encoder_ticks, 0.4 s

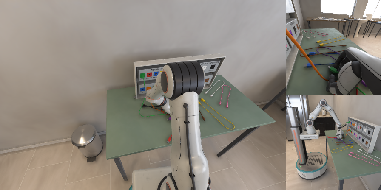R joints -4 32 114 -79 65 163, 598 -156 -3, 42 -25 -87, -50 -87 1, 13, tips 25 41 153, 25 90 156, 9 61 106, -14 57 94, -30 55 85. Torso joints 461. Base. Camera 21 149 732, 71 -7 -70, -10 -100 0
2004,2409,3349,1147,2787,3897,13,25,41,153,25,90,156,9,61,106,-14,57,94,-30,55,85,461,0,0,2048

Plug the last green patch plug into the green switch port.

2005,2422,3346,1142,2787,3904,0,26,58,147,28,71,149,9,61,97,-14,57,88,-29,56,79,460,0,0,2048
